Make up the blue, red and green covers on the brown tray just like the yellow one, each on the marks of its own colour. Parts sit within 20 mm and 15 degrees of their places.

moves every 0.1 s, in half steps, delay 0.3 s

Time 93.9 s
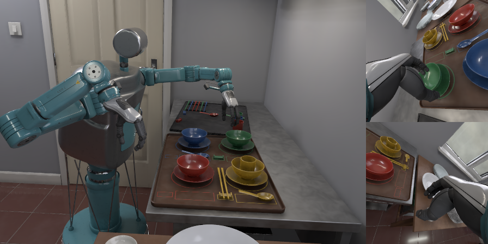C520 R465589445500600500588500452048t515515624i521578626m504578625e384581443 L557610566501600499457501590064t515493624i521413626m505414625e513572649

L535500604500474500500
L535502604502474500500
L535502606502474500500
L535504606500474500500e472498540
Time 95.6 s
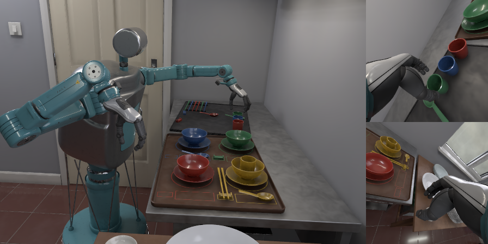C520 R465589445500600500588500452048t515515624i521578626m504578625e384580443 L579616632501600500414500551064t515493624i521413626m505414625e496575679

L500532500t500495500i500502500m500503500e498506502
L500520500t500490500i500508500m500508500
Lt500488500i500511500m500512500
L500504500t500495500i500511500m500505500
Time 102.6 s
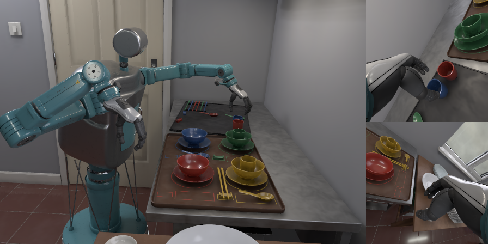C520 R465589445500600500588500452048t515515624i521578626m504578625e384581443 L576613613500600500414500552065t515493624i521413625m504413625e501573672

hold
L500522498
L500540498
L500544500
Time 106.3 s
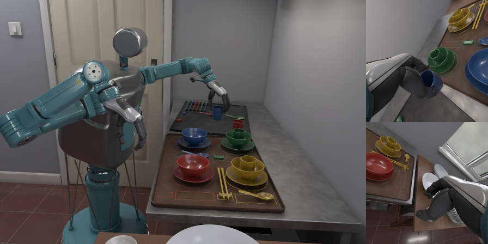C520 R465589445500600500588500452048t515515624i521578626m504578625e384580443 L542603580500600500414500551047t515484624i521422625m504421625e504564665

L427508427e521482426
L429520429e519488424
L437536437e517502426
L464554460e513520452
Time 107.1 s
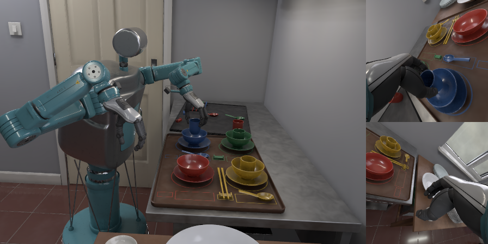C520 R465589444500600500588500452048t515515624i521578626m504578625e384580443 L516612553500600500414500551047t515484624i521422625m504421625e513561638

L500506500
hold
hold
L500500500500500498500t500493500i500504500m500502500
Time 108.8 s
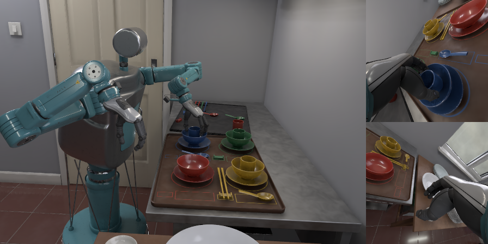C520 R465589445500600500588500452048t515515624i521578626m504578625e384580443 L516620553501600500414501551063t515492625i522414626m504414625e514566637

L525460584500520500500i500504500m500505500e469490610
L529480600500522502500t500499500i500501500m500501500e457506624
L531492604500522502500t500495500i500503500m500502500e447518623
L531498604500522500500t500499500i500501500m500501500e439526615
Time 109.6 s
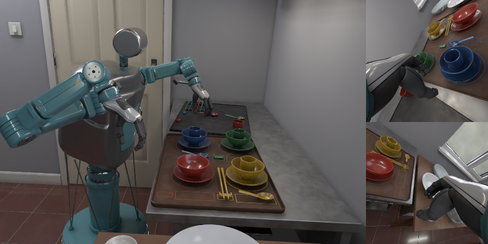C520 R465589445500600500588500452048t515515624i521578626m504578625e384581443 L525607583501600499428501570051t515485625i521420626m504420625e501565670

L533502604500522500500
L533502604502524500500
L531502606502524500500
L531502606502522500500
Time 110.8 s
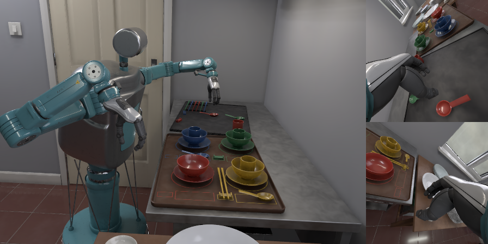C520 R465589445500600500588500452048t515515624i521578626m504578625e384580443 L544611649500600498470502595051t515486625i521420626m504420625e474575695

L506548518502512500500
L502522506
hold
hold
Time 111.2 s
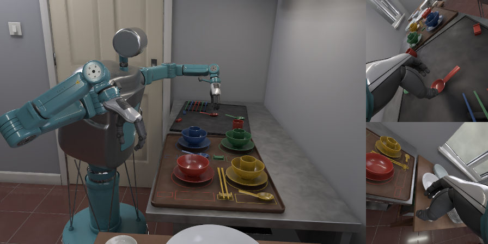C520 R465589445500600500588500452048t515515624i521578626m504578625e384580443 L548623660500600499483501598051t515486625i521420626m504420625e477577693

L500500500
L500504500
L500520500502498500500
L498538500
L498540500
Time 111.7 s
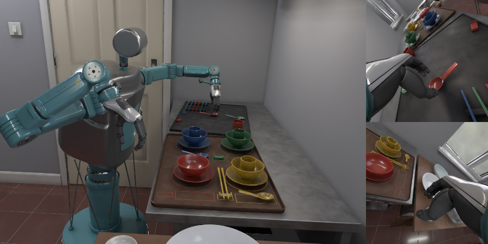C520 R465589445500600500588500452048t515515624i521578626m504578625e384580443 L548625661500600499484501599051t515486625i521420626m504420625e478577693

L500532500t500497500i500503500m500502500
L500520500t500491500i500509500m500508500
L500510498t500488500i500512500m500511500
Lt500493500i500505500m500508501
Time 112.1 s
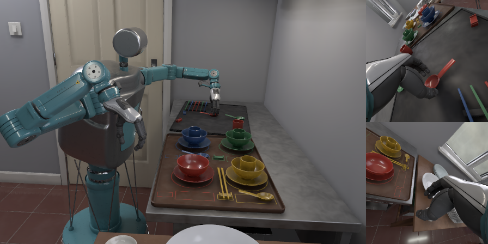C520 R465589445500600500588500452048t515515624i521578626m504578625e384580443 L548631661500600500483500599051t515486625i521420626m504420625e477579693

Lt500496499i500503499m500501500
L500500500t501493498i500505498m500500499
Lt501490497i500507498m500501498
Lt501491498m500502499
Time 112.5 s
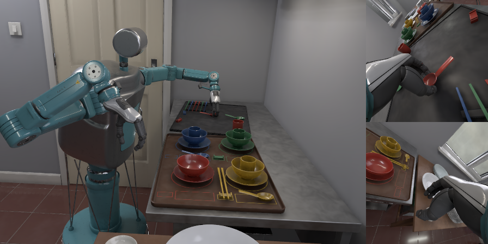C520 R465589445500600500588500452048t515515624i521578626m504578625e384580443 L548634661500600500483500599033t515478625i521430626m504429625e478580693

Li500506499m500503500
L500494500
L500484500i499507499
L500454500t500492499
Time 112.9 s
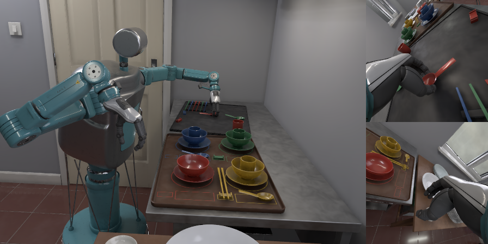C520 R465589445500600500588500452048t515515624i521578626m504578625e384580443 L548634661500600500483500599030t515475624i521431625m504429624e478580693

L500424500
L500408500
L500414502t501491498i500507499m500503499
L500446500
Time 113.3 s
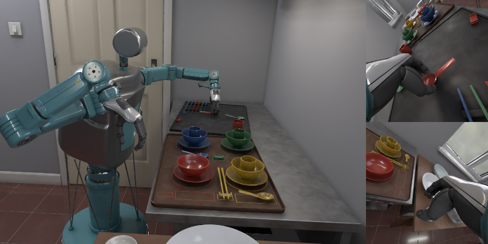C520 R465589445500600500588500452048t515515624i521578626m504578625e384580443 L548629661500600500483500599030t515475624i521431625m504430625e477579693

hold
L500498500
hold
hold
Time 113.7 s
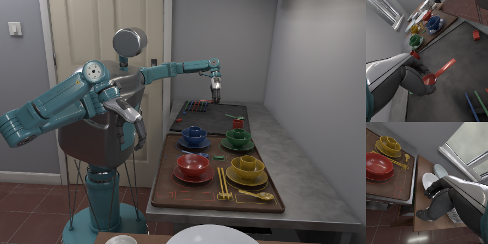C520 R465589445500600500588500452048t515515624i521578626m504578625e384580443 L548613661500600500483500598029t515475624i521431625m504430625e478575693

B502500496
B509498483
B517495465
B524493450
B528492442
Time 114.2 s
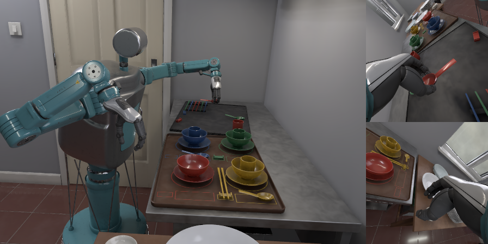C520 R464589444500600500587500452048t515515624i521578626m504578625e384580443 L548613660500600500483500599029t515475624i521432625m504430625e479575692

B529491441
B526492446
B521494457
B513497474
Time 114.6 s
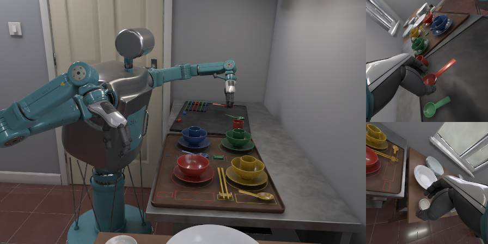C520 R455589432500600500580500440048t515515624i521578626m504578625e375580442 L568613634500600500497500600029t515475624i521432625m504430625e504575676

B504499491
L499500502499500498500
hold
hold
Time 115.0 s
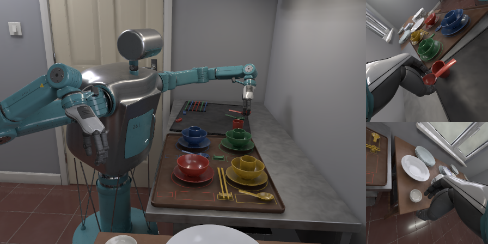C520 R445589421500600500571500430048t515515624i521578626m504578625e366581443 L584613607500600500511500599029t515475624i521432625m504430625e526575657

hold
hold
L491486476
L480474447501498502500
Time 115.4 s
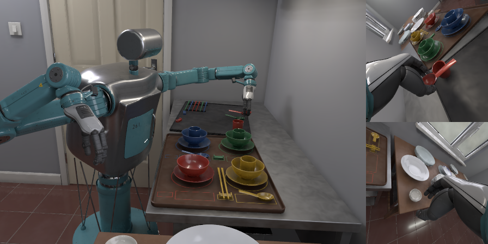C520 R445589422500600500571500430048t515515624i521578626m504578625e366580443 L584613607501600500511500599029t515475624i521432625m504430625e525575657

L468474422
L462484409501496502500
L460492401499496502500
L460494399
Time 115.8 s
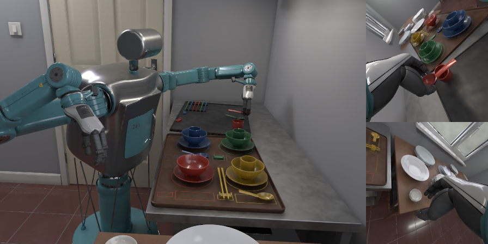C520 R445589422500600500571500430048t515515624i521578626m504578625e366580443 L582610602500600500510500599029t515475624i521432625m504430625e526575656

L460496399499498502500e524492470
L460498399499496502500e528490462
L460500399499496502500e529492458
L460500399e530494454
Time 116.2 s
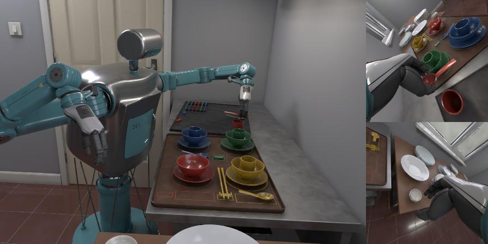C520 R445589422500600500571500430048t515515624i521578626m504578625e366580443 L574608582499600501508500600029t515475624i521432625m504430625e529575653

L460500399499498502500e532494447
L460500399499496502500e531494443
L460500399e529492437
L460500401501498502500e527488429
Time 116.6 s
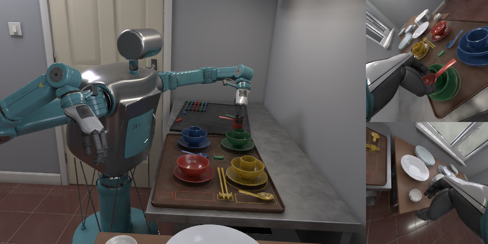C520 R445589422500600500571500430048t515515624i521578626m504578625e366580443 L565608560497600501506500600029t515475624i521432625m504430625e535573644

L460500401501498502500e525488424
L460500399499496502500e521490423
L460502399e517488416
L460500399498498501500
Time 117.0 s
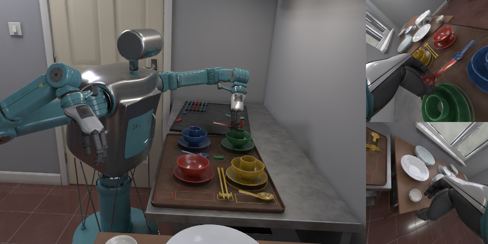C520 R445589422500600500571500430048t515515624i521578626m504578625e366580443 L556608539496600501504499600029t515475624i521432625m504430625e542571630

L460500399498496501500
L460500401499496502500
L460500401
L460500399499498502500e487486406
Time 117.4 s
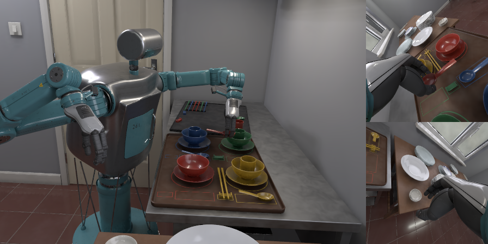C520 R445589422500600500571500430048t515515624i521578626m504578625e366580443 L548608517494600500502500600029t515475624i521432625m504430625e546568612

L460502399499496502500e480488404
L460502401e474494405
L460510401498496501500
L462514401
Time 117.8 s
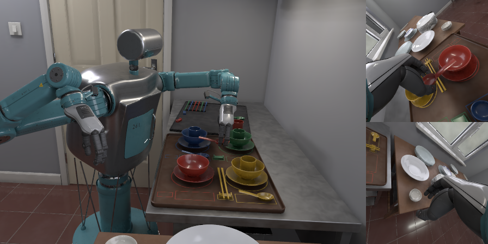C520 R445589422500600500571500430048t515515624i521578626m504578625e366580443 L539608496492600500500500600029t515475624i521432625m504430625e545567591

L463524403501496502500
L462536407
L467554416498498501500
L473568429498496501500
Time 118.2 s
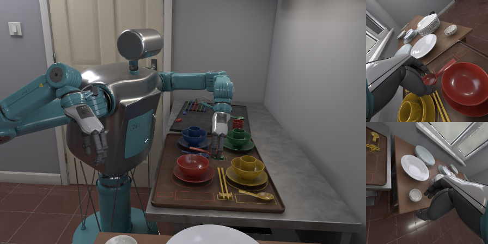C520 R445589422500600500571500430048t515515624i521578626m504578625e366580443 L530610474491600500497500600029t515475624i521432625m504430625e538567570

L481576451e458540456
L490576472498498501500e474538474
L499564490e488534489
L501546498
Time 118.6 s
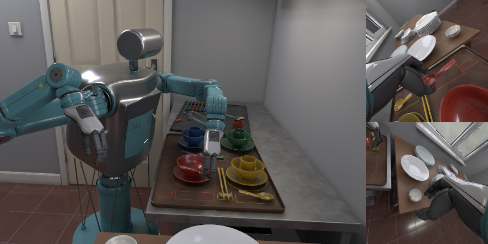C520 R445589422500600500571500430048t515515624i521578626m504578625e366580443 L523620456490599500495499600029t515475624i521432625m504430625e525574552

L500524500
hold
hold
hold
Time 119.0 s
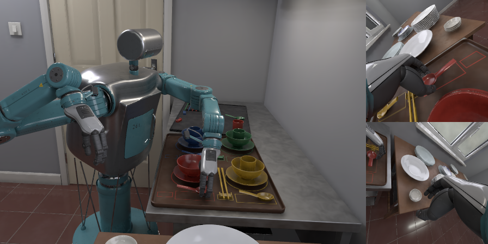C520 R445589422500600500571500430048t515515624i521578626m504578625e366580443 L522633453489599499494500600029t515475624i521432625m504430625e522581549

Lt501496499i500504499m500502499
Lt501500500i500501500m500501500
Lt500501500i500499500m500499500
Lt500501500i500498500m500498500
Lt500502500i500497500m500497500
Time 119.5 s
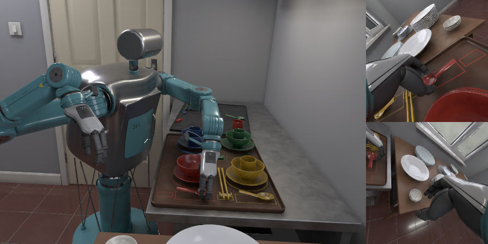C520 R445589422500600500571500430048t515515624i521578626m504578625e366580443 L522635453489599499494500600029t515475624i521432625m504430625e522582549

Lt500502500i500497500m500496500
Lt500507500i500492500m500493500
Lm500495500
hold
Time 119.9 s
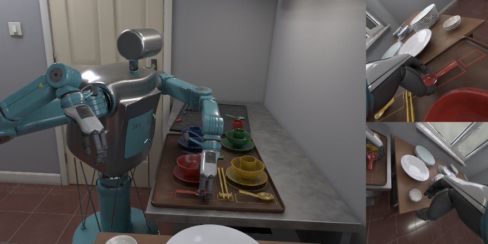C520 R445589422500600500571500430048t515515624i521578626m504578625e366580443 L522635453489599499494500600034t515478624i521429626m504428625e522582549

hold
hold
hold
L500484500
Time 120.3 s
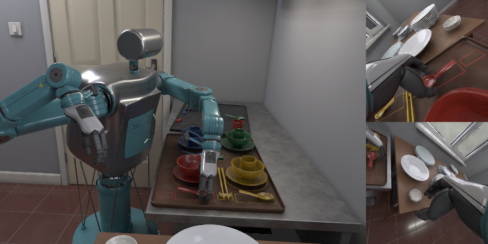C520 R445589422500600500571500430048t515515624i521578626m504578625e366580443 L522634453489599499494500600047t515484624i521422626m504422625e522582549

L500452500
L504422507t500502500i500499499m500498500
L508404519i500499499
L512404540500502500500i500499500e535440540
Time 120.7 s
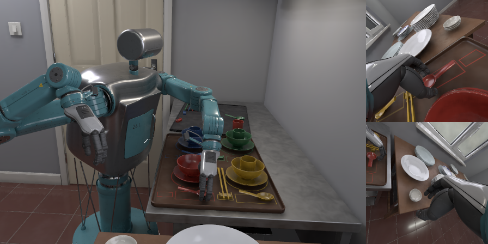C520 R445589422500600500571500430048t515515624i521578626m504578625e366580443 L522633453489599499494500600047t515484624i521421626m504422625e522581549

L519418565
L528444588501502498500
L534472600
L536490606502502499500e556490604
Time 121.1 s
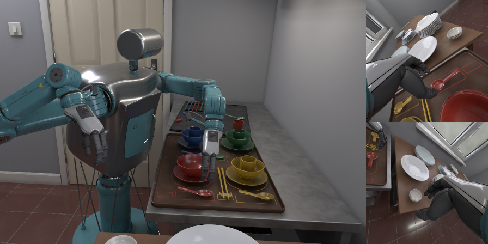C520 R445589422500600500571500430048t515515624i521578626m504578625e366580443 L523615457490599499494501600050t515486624i521421625m504420625e526571553

L534500609e547494609
L535502611502502499500e538500608
L537502610e529504610
L537502610502504499500e521510604
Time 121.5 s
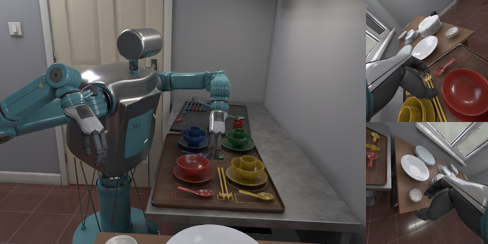C520 R445589422500600500571500430048t515515624i521578626m504578625e366580443 L530607477491600499495501600051t515486624i521420625m504420625e539565573

L534502609e512512605
L534504609502502499500e504510605
L536502608e496510606
L537502610502502499500e488510602
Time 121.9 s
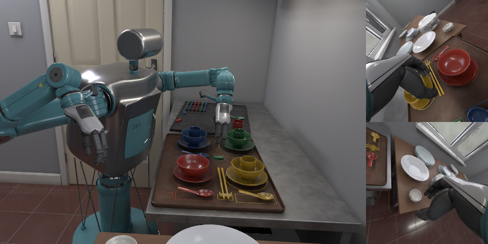C520 R445589422500600500571500430048t515515624i521578626m504578625e366580443 L537607500492600499497501600051t515486624i521420625m504420625e545565596

L534502609
L534502609501502498500
L536500608
L536500608500504500500
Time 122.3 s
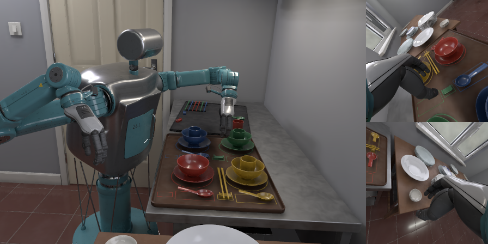C520 R445589422500600500571500430048t515515624i521578626m504578625e366580443 L545607523493600499498500600051t515486624i521420625m504420625e545568619

L534500607
L534500607502502499500e457504573
L536500608501502498500e457504565
L536500608e455506559
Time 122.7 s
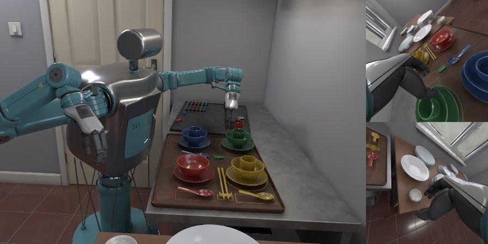C520 R445589422500600500571500430048t515515624i521578626m504578625e366580443 L552607546495600499500501600051t515486624i521420625m504420625e538572639

L536500608e455506553
L534500609501502498500e459504544
L534502607e465504536
L536500606
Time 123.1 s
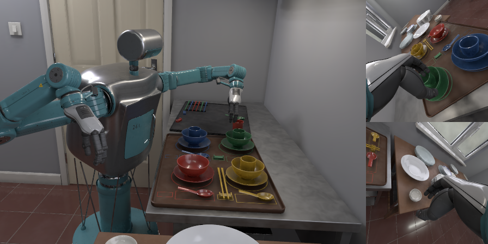C520 R445589422500600500571500430048t515515624i521578626m504578625e366581443 L560607569495600499501501600051t515486624i521420625m504420625e529573653

L536500608502502499500
L536500608501502498500
L534500609501502498500
L534504607
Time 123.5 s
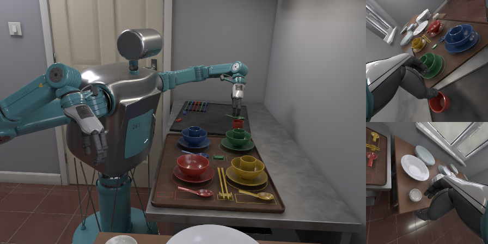C520 R445589422500600500571500430048t515515624i521578626m504578625e366581443 L567607592497600499502501600051t515486624i521420625m504420625e520574662

L536508606501502498500
L536514606
L535522604
L533534599502502499500
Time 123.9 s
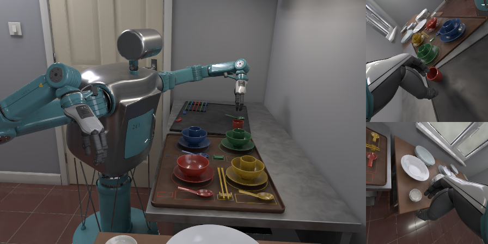C520 R445589422500600500571500430048t515515624i521578626m504578625e366581443 L575607616498600499504501600051t515486624i521420625m504420625e516575665

L531548589
L524560568503502497500
L514564542e517506489
L508550521
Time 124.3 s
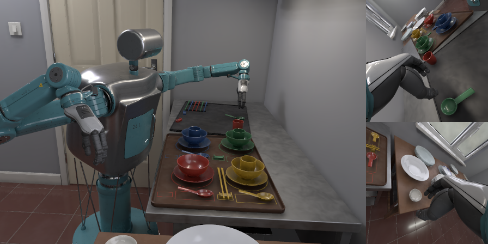C520 R445589422500600500571500430048t515515624i521578626m504578625e366581443 L582612638499600499505501600051t515486624i521420625m504420625e519575663

L504524507
hold
hold
hold
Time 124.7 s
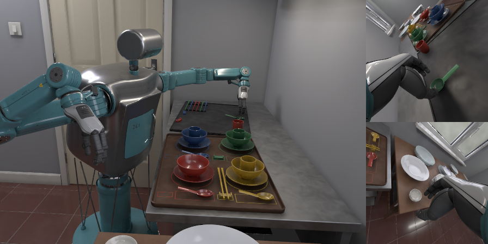C520 R445589422500600500571500430048t515515624i521578626m504578625e366581443 L585624649500600500506500600051t515486624i521420625m504420625e522577660

hold
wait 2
L498500499
hold
hold
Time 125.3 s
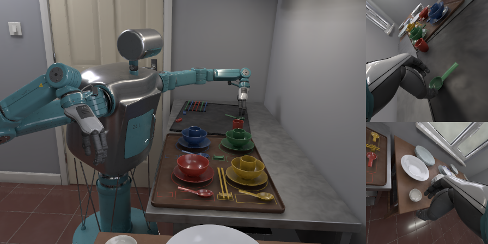C520 R445589422500600500571500430048t515515624i521578626m504578625e366580443 L586625649500600500506500600051t515486624i521420625m504420625e522577660

hold
L500520500498502501500
L500540500
L500544500
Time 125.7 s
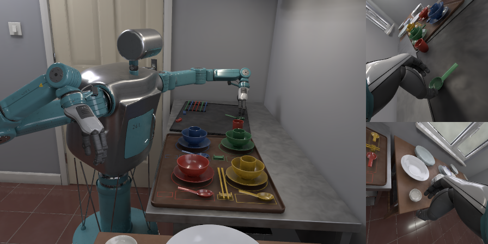C520 R445589422500600500571500430048t515515624i521578626m504578625e366580443 L585625648500600500506500600051t515486624i521420625m504420625e522577661

L501534502t500497500i500503500m500502500
L501520502t500491500i500508500m500508500
L500510500t500488500i500512500m500511500
Lt500493500i500508500m500508500
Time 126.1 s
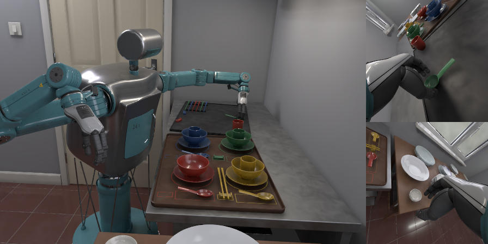C520 R445589422500600500571500430048t515515624i521578626m504578625e366580443 L585632648500600499507501600051t515486624i521420625m504420625e522579660

Li500502500m501500500
Lt501494499i499503499m500500499
Lt501490498i499505498m500501499
Lt501491498
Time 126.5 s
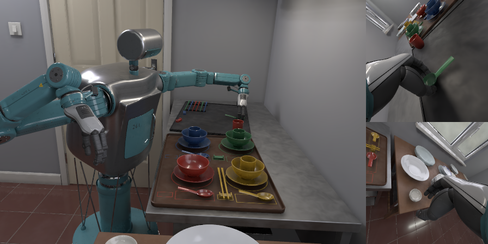C520 R445589422500600500571500430048t515515624i521578626m504578625e366580443 L585634648500600499507501600033t515478624i521430626m504429625e523580660

Lt500491498i500507499m500503500
L500494500m500504500
L500484500
L500464500
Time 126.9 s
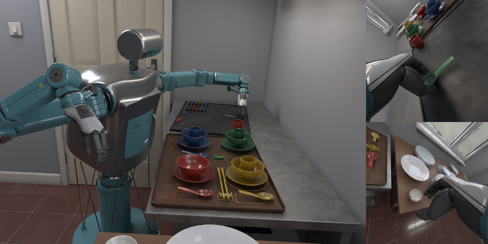C520 R445589422500600500571500430048t515515624i521578626m504578625e366580443 L585634648500600499507501600031t515475624i521430625m504428625e523580660

L500450500
L500462500
hold
hold
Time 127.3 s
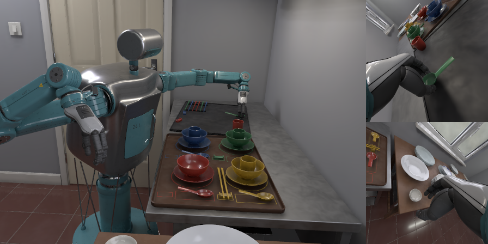C520 R445589422500600500571500430048t515515624i521578626m504578625e366580443 L585629649500600499507501600030t515475624i521430625m504429625e522579660

hold
hold
L498470488
L498440473
L494432445
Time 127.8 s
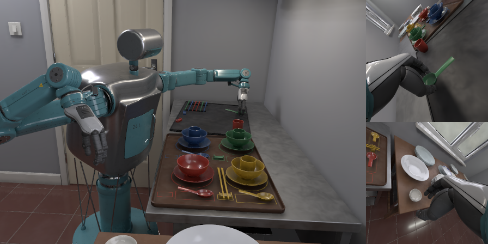C520 R445589422500600500571500430048t515515624i521578626m504578625e366580443 L585625649500600500507501600030t515475624i521431625m504429625e522578660

L493440419501498502500
L492456402
L491470392
L490482388498498501500e507490496
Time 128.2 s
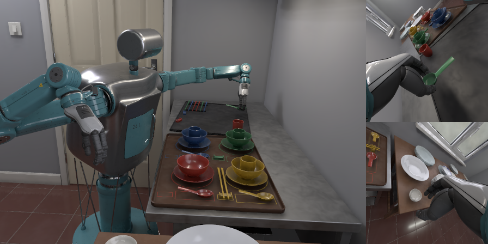C520 R444589422500600500571500430048t515515624i521578626m504578625e366580443 L585616642500600500507500600030t515475624i521431625m504429625e521576661

L490490388e513494488
L490494388499498502500e518498482
L488500389e524498476
L490500388500498500500
